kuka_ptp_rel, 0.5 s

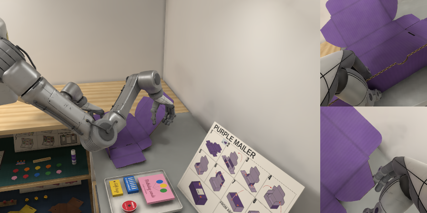R joints 36 22 -29 93 22 -90 36, 690 -175 143, -18 0 -98, 98 3 -18, 43, tips 14 21 134, 25 80 135, 7 80 135, -11 82 131. L joints 9 30 -50 116 4 -65 53, 487 96 23, -3 -17 -98, -98 21 -1, 0, tips 17 -42 133, 20 -55 134, 6 -55 133, -11 -56 130. Torso joints 834. Base. Camera 4 -1251 817, 49 76 -43, 85 -52 3

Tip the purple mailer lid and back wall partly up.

R: PTP_REL {A1 -10.28, A2 5.44, A3 -0.94, A4 22.87, A5 -0.15, A6 2.41, A7 -5.70}
R: GRIP(41.0)
R: SET_index({index_x 0.0, index_y -0.9, index_z 0.2})
L: PTP_REL {A1 0.09, A2 -0.04, A3 0.01, A4 -0.25, A5 0.12, A6 0.13, A7 -0.03}
L: SET_index({index_x -0.4, index_y 0.3, index_z -1.0})
L: SET_ring({ring_x 0.0, ring_y 1.5, ring_z -1.0})
